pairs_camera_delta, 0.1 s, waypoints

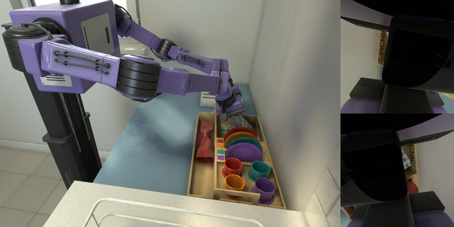R 264 45 836, 48 71 51, 87 -31 -39, 3. L 279 2 904, 44 85 28, -87 31 39, 3. Base. Camera 1405, -2 -84 -54

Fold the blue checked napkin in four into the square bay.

R: position x=-1 y=+1 z=+1 rotation rx=-0.1 ry=+0.0 rz=+0.0 grip=-1 | L: position x=-1 y=+1 z=+1 rotation rx=+0.0 ry=+0.0 rz=+0.0 grip=-1 | base forward=+0 left=+0 turn_left=+0.0
